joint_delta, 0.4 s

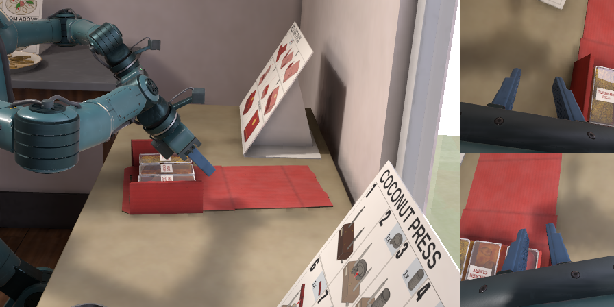R joints 88 42 -93 112 -127 62 62, 541 -100 92, 62 23 -75, 31 -95 -3, 26. L joints 81 60 -79 131 -125 84 71, 459 216 109, 58 1 -81, 1 -100 -1, 45. Torso joints 249. Base. Camera 427 -1299 574, 13 93 -35, 99 -12 3

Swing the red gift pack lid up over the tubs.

R472544495378592271218482 L497484497506486511518493 B500500500
